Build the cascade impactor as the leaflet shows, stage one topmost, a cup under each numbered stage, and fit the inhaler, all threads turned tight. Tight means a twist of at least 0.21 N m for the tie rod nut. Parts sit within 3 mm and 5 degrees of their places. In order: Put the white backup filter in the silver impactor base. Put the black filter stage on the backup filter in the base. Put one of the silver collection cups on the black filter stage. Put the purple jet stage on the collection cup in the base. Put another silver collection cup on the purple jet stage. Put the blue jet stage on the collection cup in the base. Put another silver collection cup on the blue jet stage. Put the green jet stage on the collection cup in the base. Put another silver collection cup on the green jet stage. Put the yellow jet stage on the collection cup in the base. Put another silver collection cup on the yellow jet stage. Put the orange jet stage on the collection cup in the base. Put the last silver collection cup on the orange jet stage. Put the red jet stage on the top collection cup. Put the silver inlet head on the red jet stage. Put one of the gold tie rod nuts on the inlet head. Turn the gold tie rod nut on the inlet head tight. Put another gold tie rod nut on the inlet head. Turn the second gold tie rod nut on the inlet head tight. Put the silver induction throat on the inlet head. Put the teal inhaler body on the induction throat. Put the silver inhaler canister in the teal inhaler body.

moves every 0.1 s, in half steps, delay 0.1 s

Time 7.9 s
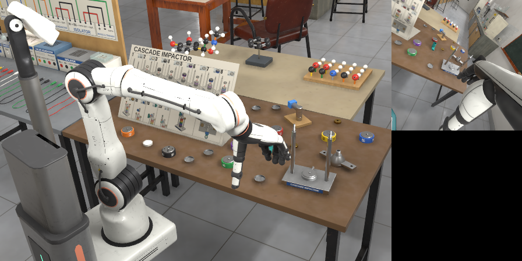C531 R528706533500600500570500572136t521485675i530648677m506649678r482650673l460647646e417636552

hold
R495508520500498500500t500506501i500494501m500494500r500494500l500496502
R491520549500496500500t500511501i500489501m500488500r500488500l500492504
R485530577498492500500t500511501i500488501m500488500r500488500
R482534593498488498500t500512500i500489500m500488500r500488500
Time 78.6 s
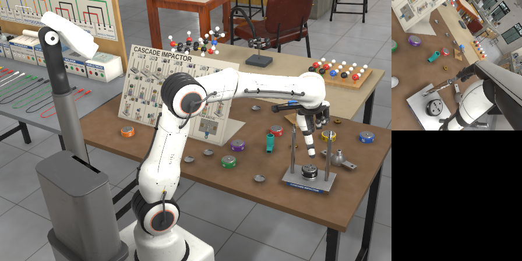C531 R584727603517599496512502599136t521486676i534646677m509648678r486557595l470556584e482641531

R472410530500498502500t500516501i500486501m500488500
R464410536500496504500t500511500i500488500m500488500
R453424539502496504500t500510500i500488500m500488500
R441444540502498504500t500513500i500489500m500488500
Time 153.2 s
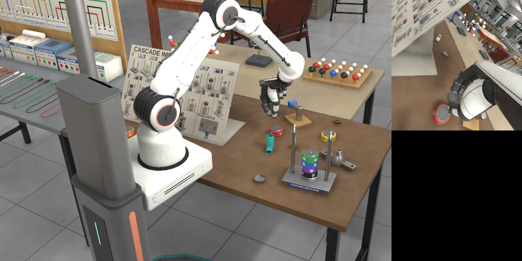C531 R564745683501600501473499596032t522539677i534592679m509592678r485559583l469558575e511612610

R525474391496498502500
R523474391
R523474393498498502500
R523474393
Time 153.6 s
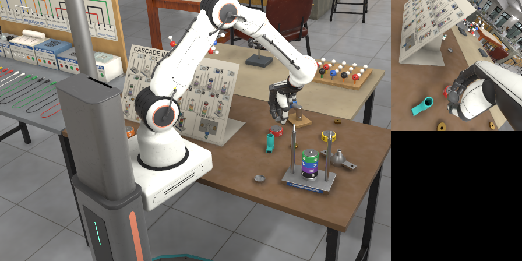C531 R569739660501600501472499596032t522539677i534592679m509592678r485559583l469558575e511607598

R523474391
R525474393
R525474393
R525474393
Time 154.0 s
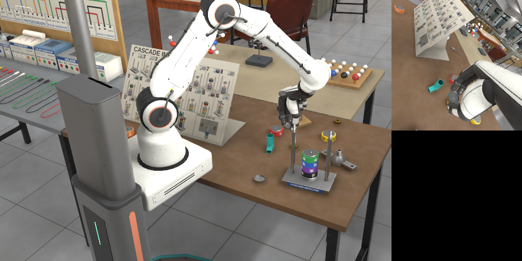C531 R575734637501600502472498596032t522539677i534592679m509592678r485559583l469558575e510604588

R525472389
R525474391496498502500
R523476393
R523482397
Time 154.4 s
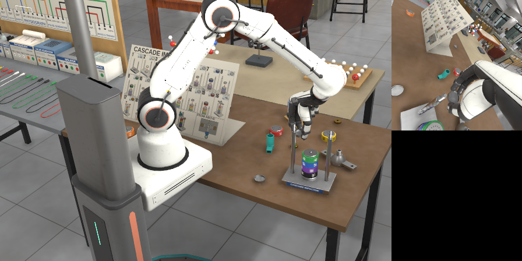C531 R580728613501600501471499596032t522539677i534592679m509592678r485559583l469558575e511604579

R518492411
R512508441
R506522470
R501520488
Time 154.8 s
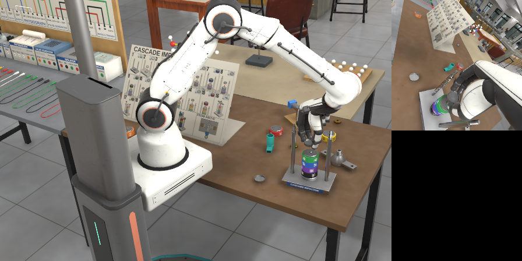C531 R584728597500600501471499596032t522539677i534592679m509592678r485559583l469558575e514606573

Rt500507499r500501499
hold
hold
hold
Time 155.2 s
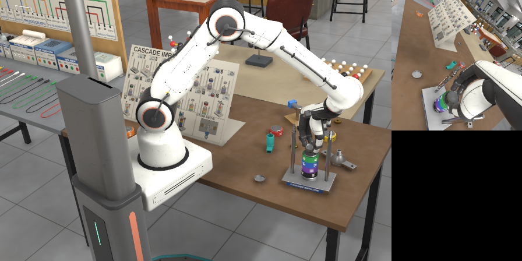C531 R584730596500600500471500596032t522538677i534591679m509592678r486560583l469558575e514607573

hold
R496498502
hold
hold
hold
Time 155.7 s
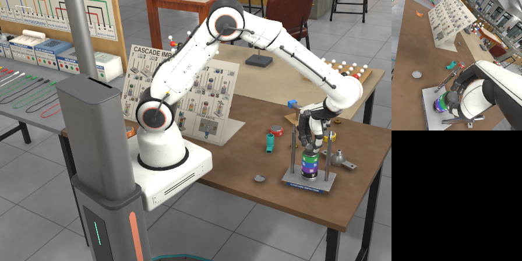C531 R584730596500600500471500596032t521539677i534591679m509592678r486560583l469558575e514607574

R498504500
R498510500
R498510500
R498508500
R498506500
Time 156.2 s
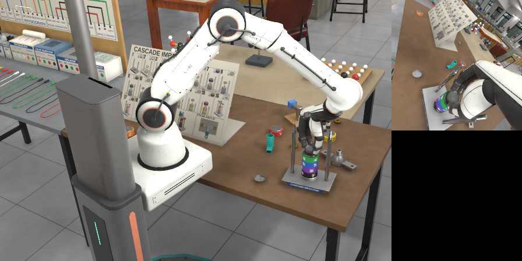C531 R584732596500600500471500596032t521539677i534591679m509592678r486560583l469558575e515607573

R498504500
hold
hold
R498496500t501506499i499496499
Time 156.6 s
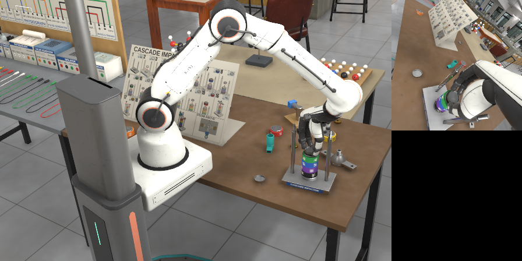C531 R584733596500600500471500596032t521539677i534591679m509592678r486560583l469558575e515608573

Rt500502500i500499500m500499500
R498496500t500499500i500501500m500501500
R498492502t500499500i500502500m500502500
R500474504t500498500i500502500m500502500
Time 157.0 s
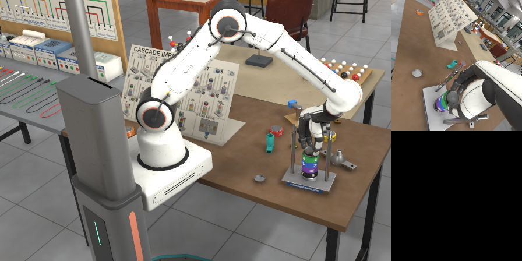C531 R584732597500600500471500596034t521537677i534593679m509593678r486560583l469558575e515607574

R501458508500502500500t500501500i500499500m500499500
R510468527500514500500t500498500i500504500m500503500r500499503l500499502
R521490550500524500500t500493500i500509500m500509500r500501505l500500504
R531508574500530500500t500487499i500515499m500515500r500498508l501498507
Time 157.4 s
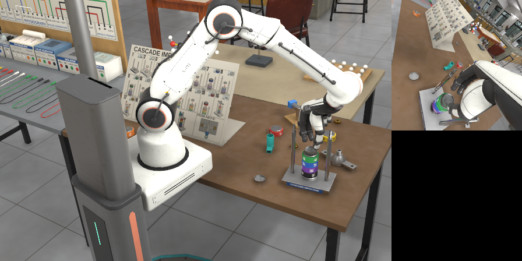C531 R586726601500600500478500597037t521536677i534595679m509594678r486559584l469558576e512605576

R540518591500534500500t500490499
R543524599500534498500r500498505l501498504
R545528599502534496500
R544532597502532496500r500500502l500500502
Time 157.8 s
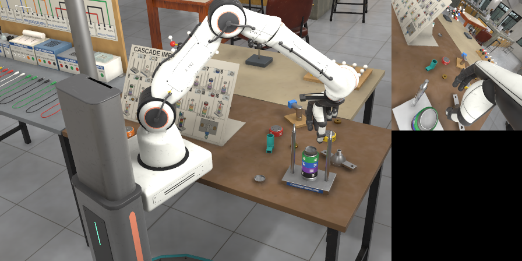C531 R596732623498600499505501600062t521525676i534608678m509608678r486558592l470556583e516608583

R546534595502532496500r500499502
R546534595502532494500
R546534597502532494500
R544536595502532494500
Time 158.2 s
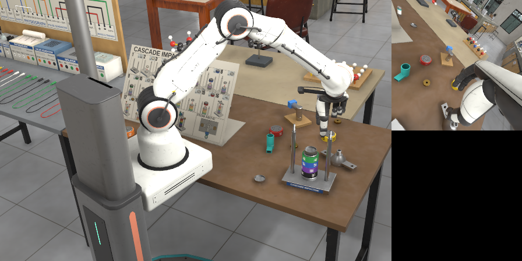C531 R605739641498600499526501596062t521525676i534608678m509608678r486557594l469556584e521615593

R542538591502534494500
R540540587502536494500
R535540575500532494500
R521540548500522494500
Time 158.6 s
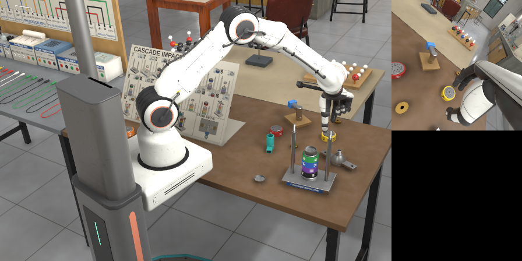C531 R615747660498600500550501587062t521525676i534608678m509608678r486557594l469556584e525623603

R509536523502512496500
R503522508502506496500
hold
R498500500
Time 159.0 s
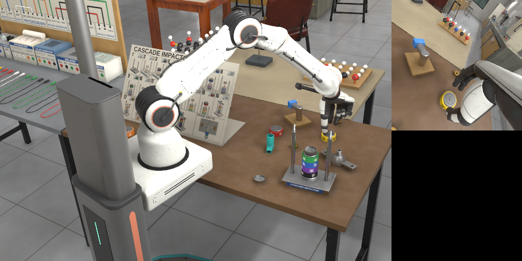C531 R617754665499600500557501582062t521525676i534608678m509608678r486557594l469556584e527626605

hold
R498504500
R500526500
R500550500t500502501i500497500m500497500
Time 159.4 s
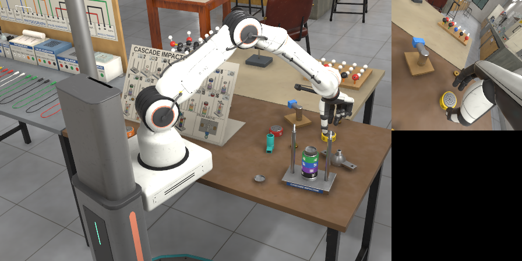C531 R617755665500600500557500582062t521525676i534608678m509608678r486557594l469556584e527627606

R500550498t500508501i500492500m500491500
R500530498t500511500i500488500m500488500
R498510500t500512500i500488500m500488500
R498502500t500502499i499500500m500499499
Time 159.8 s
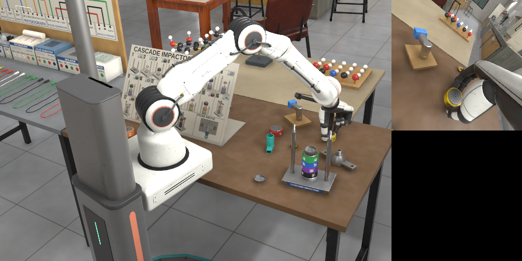C531 R618764665500600500557500582050t521530677i534601678m509601679r486557594l469556584e530632607

Rt501508498i499500499m500499498r500501497l501500498
Rt502514497i498498499m500497498r500500496l501501496
Rt502515497i499495499m500495498r500500496
Rt501514498i499493499m500493498r500500496l501501496
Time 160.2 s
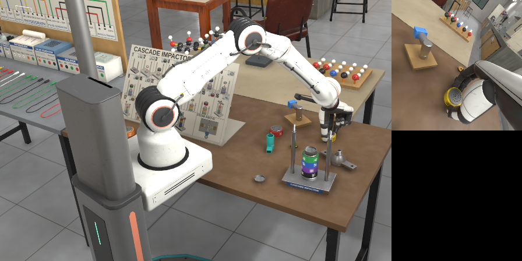C531 R618764665500600500557500582049t522531676i533602678m509601678r486557590l470557581e530632607

Rr500500496l501501497
Rr500501496l501501497
R498496498r500501496l500501497
R496478498
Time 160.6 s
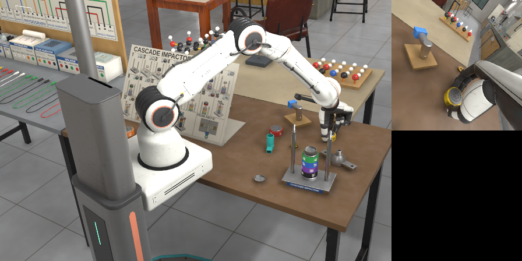C531 R618764665500600500557500582048t522531677i534602678m509601678r486557586l470558578e530632607

R495458492500496500500r500501496l500501497
R488444475500486498500
R477446454500476500500t500513497r500501497l500501497
R468446436500472502500r499501497
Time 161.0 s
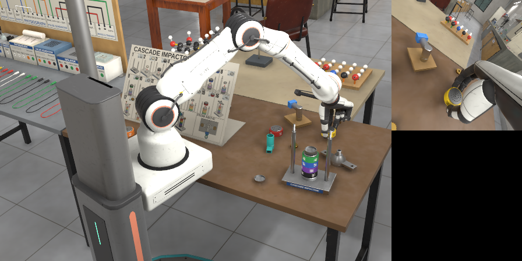C531 R616755662501600500551499586049t522531677i534602678m509601678r486558582l469559574e527625602

R463446423500470502500
R459448417500470502500r499502499l500500499
R459450417500472504500
R457452417500472504500
